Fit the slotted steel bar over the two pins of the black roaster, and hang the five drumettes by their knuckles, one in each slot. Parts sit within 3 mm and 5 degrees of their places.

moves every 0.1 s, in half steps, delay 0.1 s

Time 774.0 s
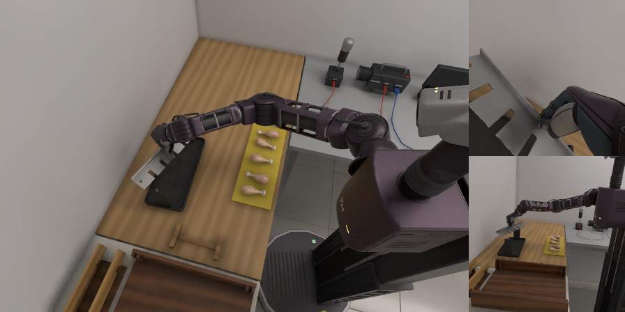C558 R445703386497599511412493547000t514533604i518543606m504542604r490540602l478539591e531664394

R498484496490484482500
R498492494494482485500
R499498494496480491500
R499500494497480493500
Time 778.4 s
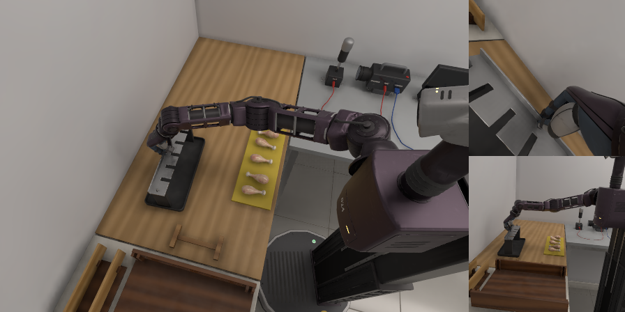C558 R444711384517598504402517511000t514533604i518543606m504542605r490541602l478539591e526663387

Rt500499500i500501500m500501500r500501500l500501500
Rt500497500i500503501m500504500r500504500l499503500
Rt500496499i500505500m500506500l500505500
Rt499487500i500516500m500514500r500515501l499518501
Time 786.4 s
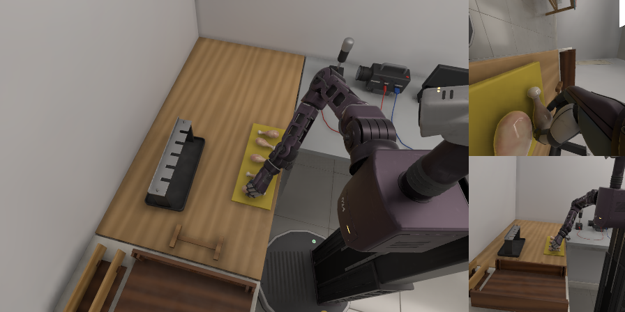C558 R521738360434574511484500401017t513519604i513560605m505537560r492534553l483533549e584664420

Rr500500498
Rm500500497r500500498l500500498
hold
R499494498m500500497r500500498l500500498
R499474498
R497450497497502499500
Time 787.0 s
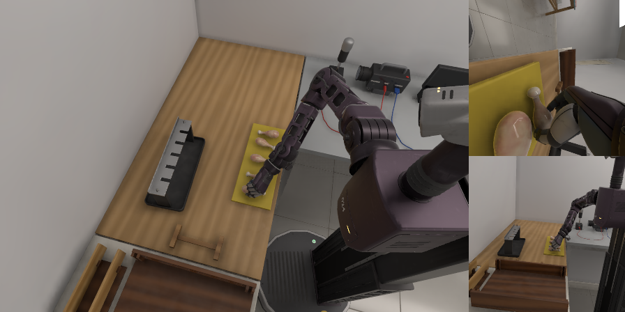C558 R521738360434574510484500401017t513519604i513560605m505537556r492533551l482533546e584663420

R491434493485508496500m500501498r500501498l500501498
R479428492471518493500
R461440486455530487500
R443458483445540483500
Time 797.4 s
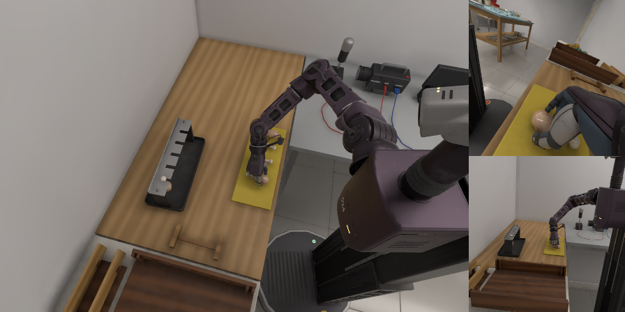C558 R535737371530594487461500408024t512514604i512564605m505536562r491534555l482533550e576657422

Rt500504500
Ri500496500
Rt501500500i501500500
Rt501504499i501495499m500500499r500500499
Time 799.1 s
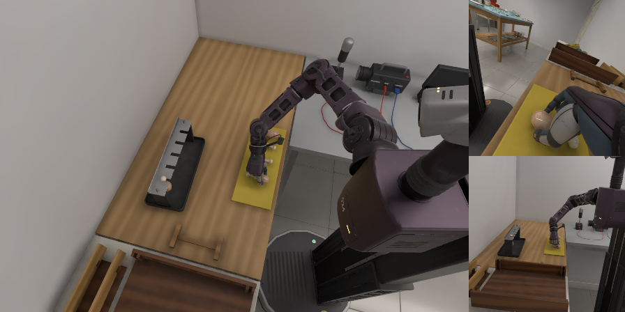C558 R535736371530594487461500408018t513518604i513560605m505537554r492534549l482534544e576656422

R487442495504498514500
R449458487509496531500m500500499r500501499l500501499
R409476481514492546500
R393490479517490560500
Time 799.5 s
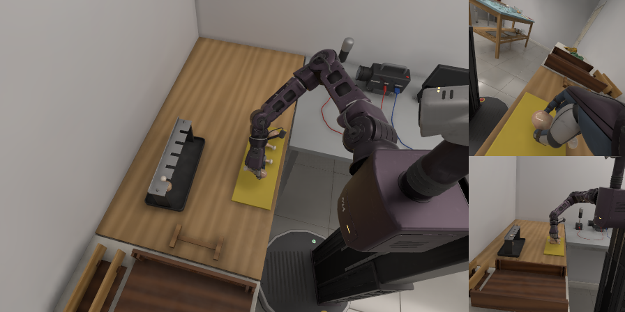C558 R530725370519598491462499407018t512518604i513560605m505538553r492535548l482535543e578650424

R395496484519490570500
R405502491519488575500
R411504497519486575500
R415508500519486575500
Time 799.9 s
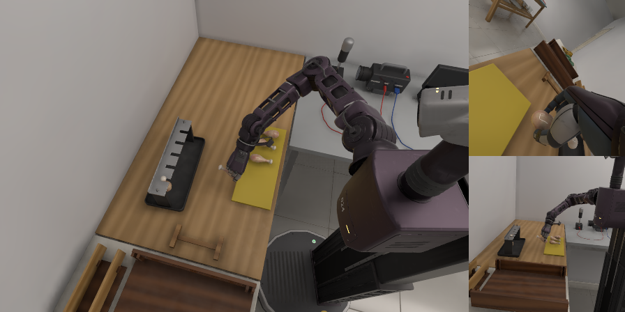C558 R506723368472596503471495404018t512518604i513560605m505537552r492536547l482535543e574655422

R413510500519486575500
R405510497517484575500
R398510496517486575500
R388512498518488571500
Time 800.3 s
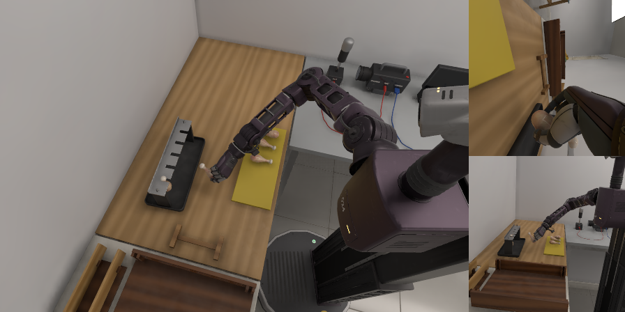C558 R486724368427568508485495401018t512518604i513560605m505537552r492536547l482535543e570664418

R386516499515488561500
R415514500510490544500
R451514502507494525500
R484508503503498512500
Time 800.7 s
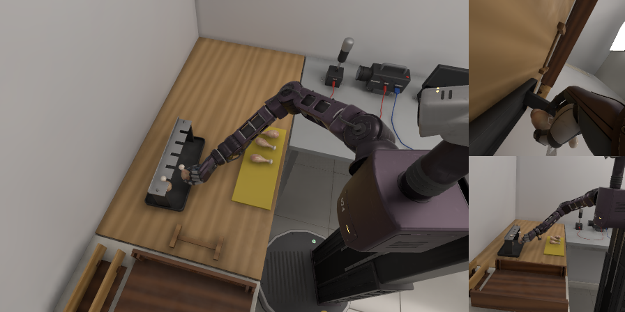C558 R463726368405530505494500400018t512518604i513560605m505537552r492536547l482535543e555671410

hold
R502500499
hold
hold
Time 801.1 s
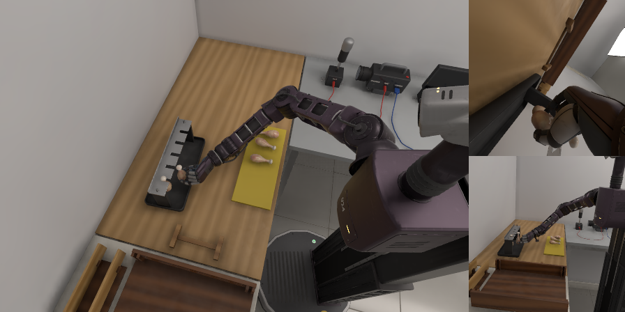C558 R461726368403525505495501400018t512518604i513560605m505537552r492536547l482535543e553672408

R486500502499502503500
R470500506
R466500508
R467500505
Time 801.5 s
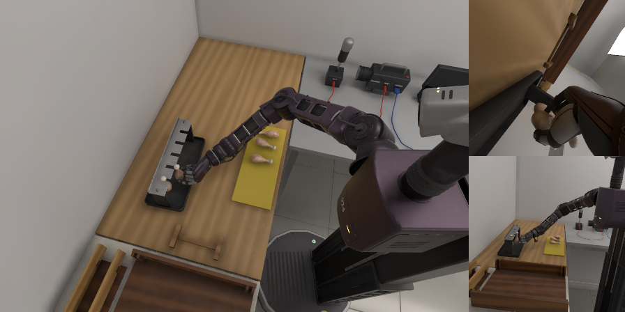C558 R458727369403524505495500400018t513518604i513560605m505537552r492536547l482535543e550673406

R474502505
R479502502
R488500503
hold
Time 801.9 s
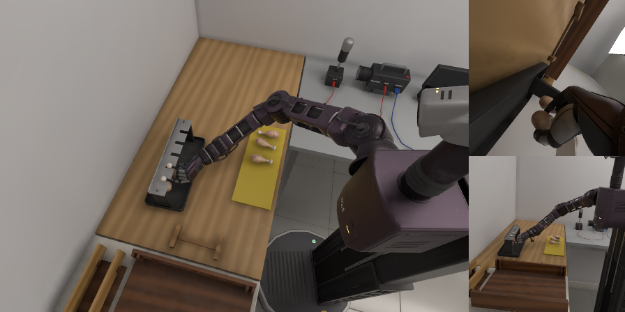C558 R451727370403524505495500400018t512518604i513560605m505537552r492536547l482535543e545672402

Rt502509499
hold
hold
R501498497
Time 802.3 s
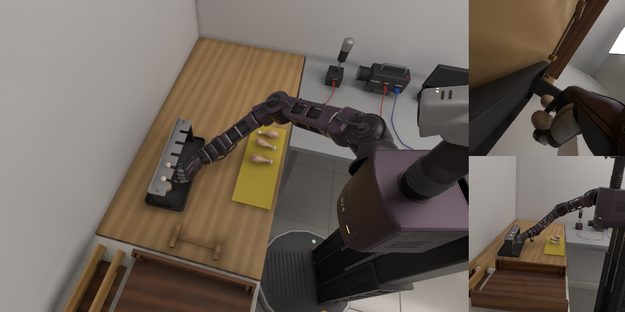C558 R451727371403524505495500400018t513518605i513560605m505537552r492536547l482535543e544672402

R503498497
R503496497498500501500
hold
hold
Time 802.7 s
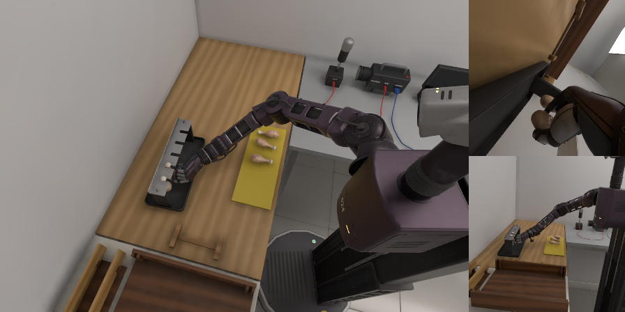C558 R451727370403524505494500400018t514518605i513560605m505537552r492536547l482535543e545672402

Rt499509498
hold
R501500497501500502500
R503502497502500504500
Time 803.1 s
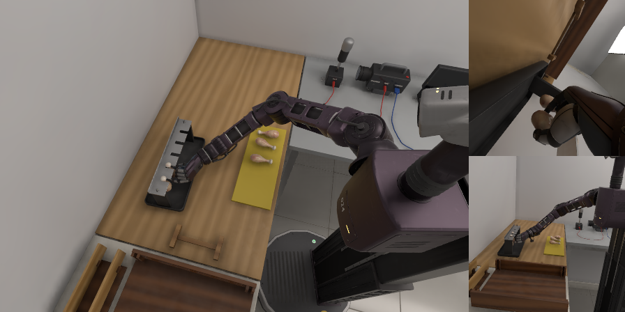C558 R451727371403524505494500400018t513518605i513560605m505537552r492536547l482535543e545672402

R504504498502500506500t500505499i500496499
Rt501500500i500499500
Rt500498500i500502500
Rt500497500i500503500
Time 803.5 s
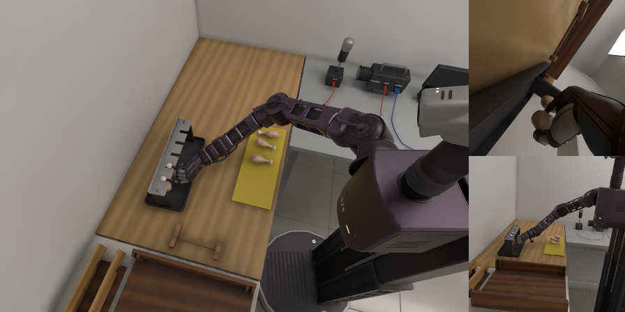C558 R451728371402521506494500400019t513517605i513561605m505537552r492536547l482535543e545674401

hold
Ri500501500
R501498497t500499500m500499504r500500503l500498502
Rm500498506r500499503l500499502
Ri500501500m500498506r500498506l500498505
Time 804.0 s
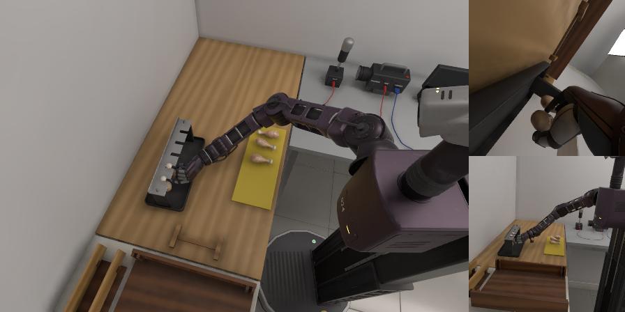C558 R451728371402521506494500400023t513515604i513563605m505537553r492536548l482535543e545674401

Rm500500505r500500503l500499503
Rm500501504r500500503l500500501
R514498496m500501503r500500502l501499502
R537498495
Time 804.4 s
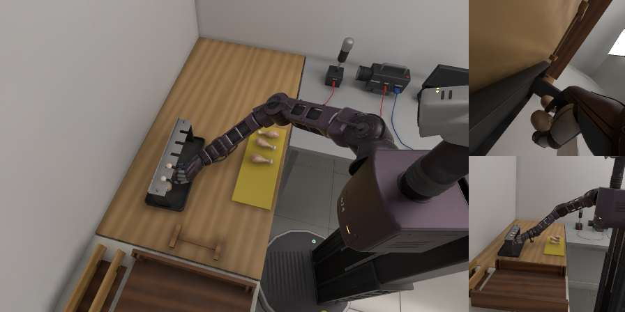C558 R451728371402521506494500400023t513515604i513564605m505536560r492535552l481533547e545674401

R558498497t500495500i500505500r500500502
R566494497498500501500l500500501
R577480502497504503500r500500501e572496541
R594456510493508505500e594484551
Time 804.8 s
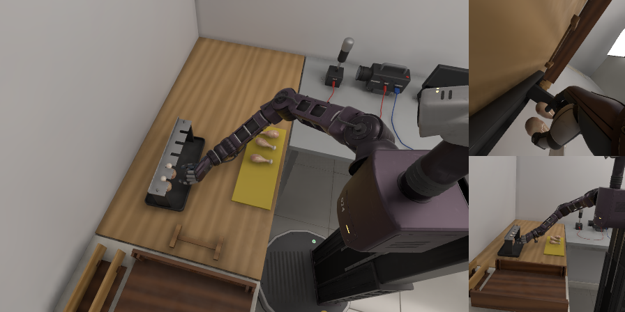C558 R461727370402521506494500400028t513512605i513567605m505536562r492534555l482532549e553673407

R606440518491510504500l500501501e598460556
R612436523487512501500
R613446530489512494500l500500501
R612460539489510485500
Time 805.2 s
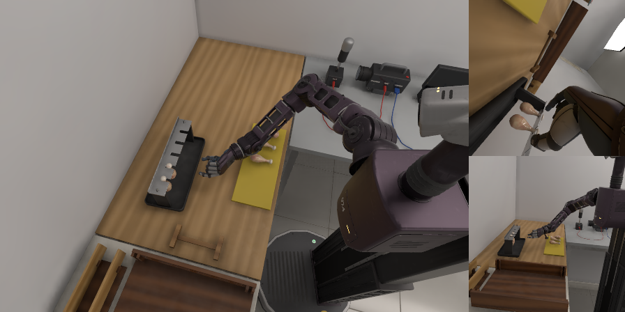C558 R479718373403520511488495401030t513510604i513569605m505536562r492534555l482533550e573666418

R613476545489508474500
R612490548492504466500
R615504549495502459500
R616516546496502451500
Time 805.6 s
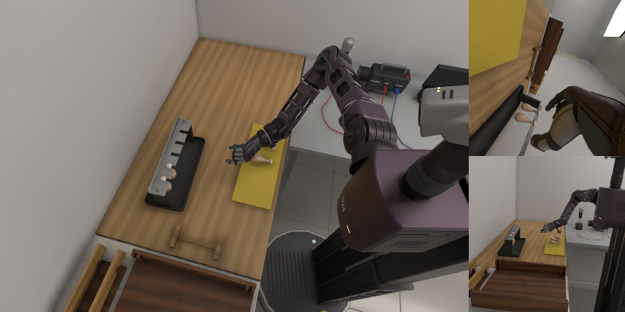C558 R506711383408537515480490403030t513510604i513569605m505536562r492534555l482533550e584644425

R609534540498502449500
R597554532499500452500
R569562525500500461500
R532552513502500473500
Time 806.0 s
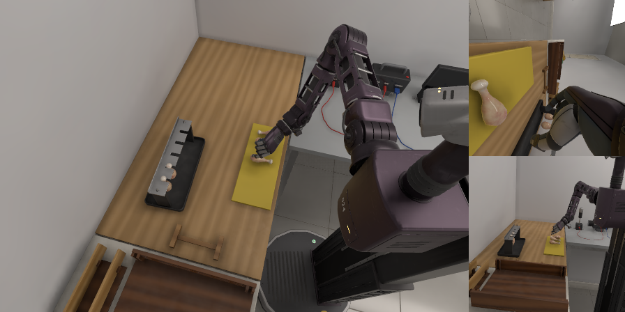C558 R530719392427566515477496403030t513510604i513569605m505536562r492534555l482533550e587628424

R504532500503500486500
R498514496
hold
R499500498
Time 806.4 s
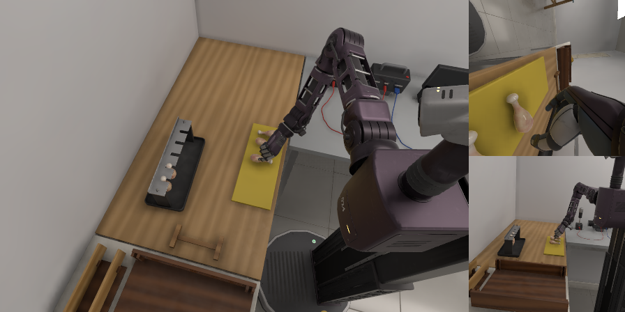C558 R534727393435575515477500403030t513510604i513569605m505536562r492534555l482533550e586631425

hold
R493508499
R483524501
R481536502
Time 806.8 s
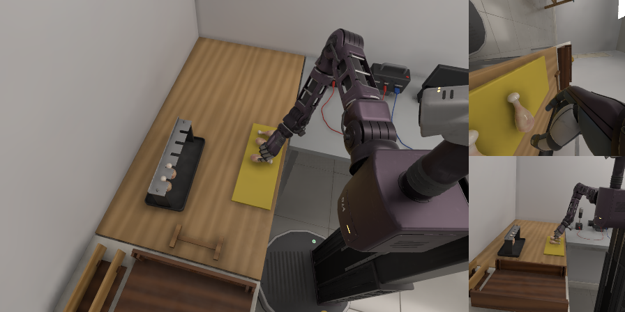C558 R533728394435575516477500403030t513510604i513569605m505536562r492534555l482533550e586632425

R486542502
R491538499
R497530499
R501520497
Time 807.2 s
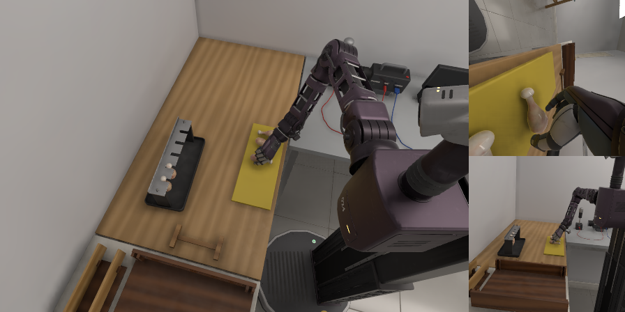C558 R530736394435575515477500403030t513510604i513569605m505536562r492534555l482533550e586641425

R500508496500500500500
hold
R499500498
Rt500505500i500495500
hold
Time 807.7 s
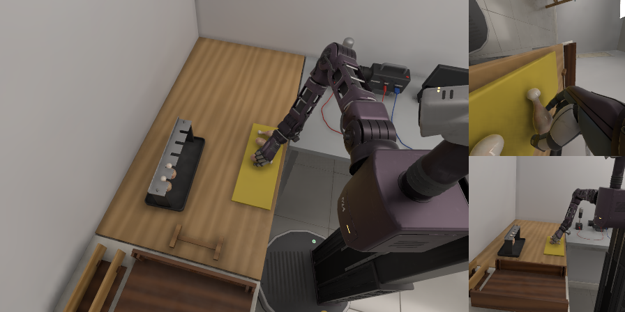C558 R530738394435575515477500403030t513510604i513569605m505536562r492534555l482533550e586643425

Rt500505500i500495500
Rt500504500i500495500
Rt500504500
Rt500504500i500496500
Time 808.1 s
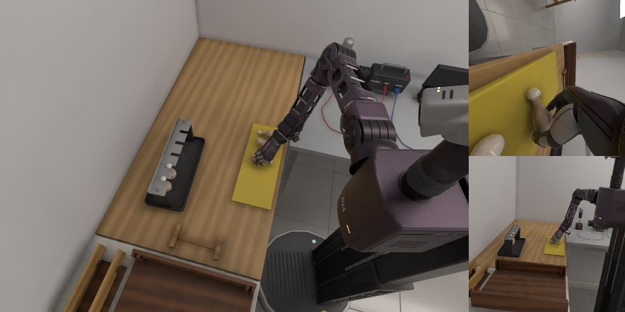C558 R530738394435575515477500403021t513516605i513562605m505536562r492534555l482533550e586644425

Rt500504500i500496500
Rt500500499i500501500
Rt500504499i500496499l500500499
Rt501509498i501491498m500500498r500500497l501500498
Rm500500497
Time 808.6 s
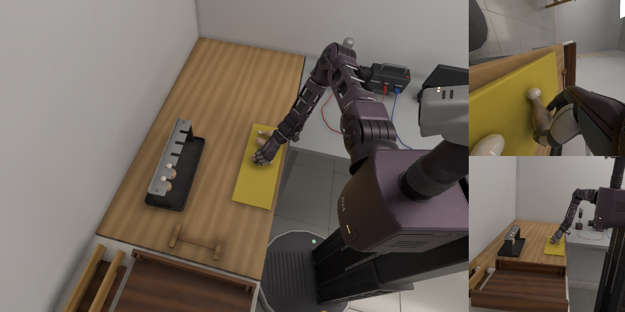C558 R530738394435575515477500403019t513517604i513561605m505536562r492534555l482533550e586644425

Rl501501498
Rm500500497r500500498l501500498
Rt500508499m500500497r500500498
Rr500500498l500500498
Rm500500497r500500498l500500498
hold
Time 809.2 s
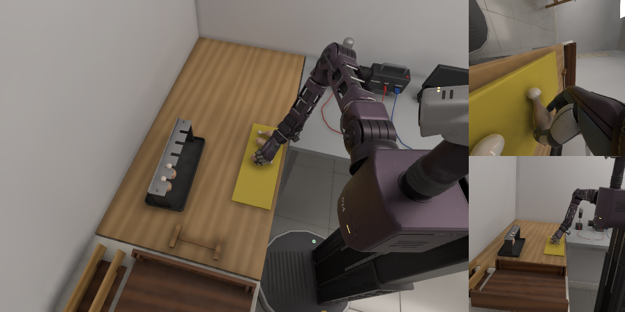C558 R530738394435575515477500403017t513518604i513559605m506536557r492534551l483533547e586644425

R499500498m500500498r499500498l500500498
hold
Rm500501498r500501498
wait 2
R499474498
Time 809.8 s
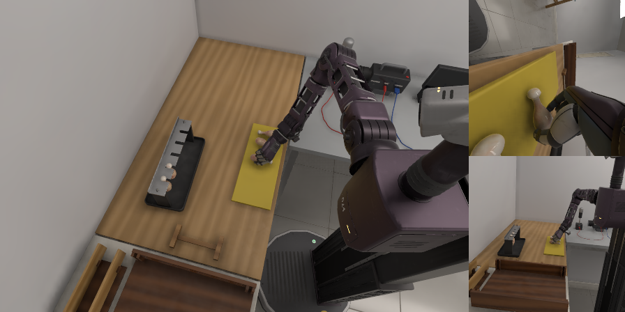C558 R530738394435575515477500403017t513518604i513559605m506537553r492535548l482533544e586644425

R497448497498502501500
R491430495490508502500r499501499l500501499
R483426490478518501500
R461424484463532501500
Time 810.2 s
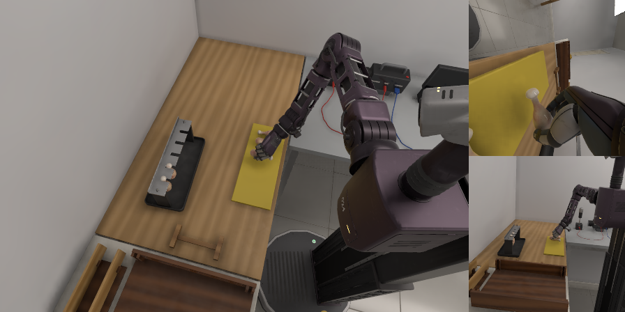C558 R529728394435575514473495404017t513518604i513559605m506537553r492535547l482533543e586636425

R439424480448544501500
R432438479442550501500
R435456480442550501500
R435470480440552502500
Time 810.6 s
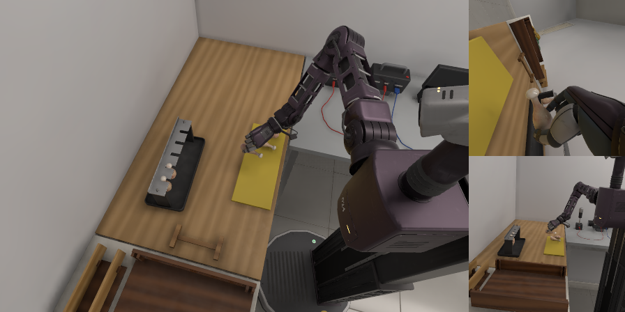C558 R517714390439579506445463425017t513518604i513559605m506537553r491536547l482534543e586630425

R436484482440552502500
R436494482439552500500
R438502483441552499500
R441506484443552499500
